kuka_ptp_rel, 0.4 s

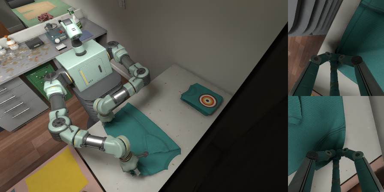R joints 96 22 -104 60 -114 83 -105, 698 -184 41, 27 0 -96, 48 -87 14, 2, tips 0 -9 142, 8 4 142, -8 5 142. L joints 93 -4 -94 95 -105 100 126, 341 -115 33, -24 0 -97, 48 87 -12, 0, tips 0 6 144, 6 -1 141, 0 -8 141. Torso joints 248. Base. Camera 896 -237 901, -48 39 -78, 69 72 -6

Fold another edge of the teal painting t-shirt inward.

R: PTP_REL {A1 0.19, A2 0.01, A3 -0.01, A4 -0.01, A5 0.07, A6 0.16, A7 -0.11}
R: GRIP(18.7)
L: PTP_REL {A1 0.05, A2 -0.04, A3 0.06, A4 -0.01, A5 0.03, A6 0.06, A7 0.01}
L: GRIP(27.8)
L: SET_thumb({thumb_x 0.0, thumb_y -1.1, thumb_z -1.3})
